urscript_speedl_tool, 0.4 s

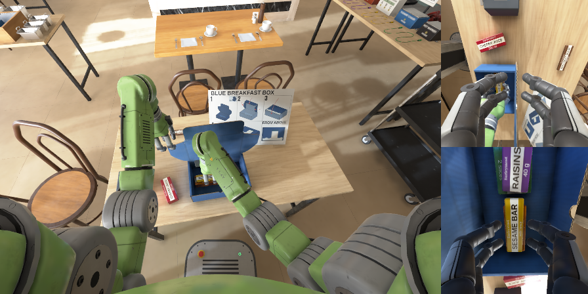R -50 748 336, 0 100 0, 17 0 -99, 44, tips 18 -29 146, 18 30 146, -18 30 146, -18 -29 146. L -201 565 389, 9 100 2, -16 0 99, 25, tips 18 20 147, 18 -20 147, -18 -20 146, -18 20 146. Base. Head 0 57. Camera 829, 0 84 54, 100 0 0

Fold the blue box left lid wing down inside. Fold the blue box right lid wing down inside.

speedl(in_tool([0.106, 0.023, -0.174, 0.07, 0.05, -0.03]), a=5) # right
rq_move(196) # right
set_thumb([0.000, 0.028, 0.000]) # right
set_index([0.000, -0.023, 0.001]) # right
set_middle([0.000, -0.023, 0.001]) # right
set_ring([0.000, 0.023, 0.000]) # right
speedl(in_tool([-0.021, 0.020, 0.011, 0.01, 0.03, -0.01]), a=5) # left
rq_move(205) # left
set_thumb([0.000, 0.000, 0.000]) # left
set_index([0.000, 0.000, 0.000]) # left
set_middle([0.000, 0.000, 0.000]) # left
set_ring([0.000, 0.000, 0.000]) # left
set_base([0.000, 0.000, 0.000])
set_head([0.00, 0.00])
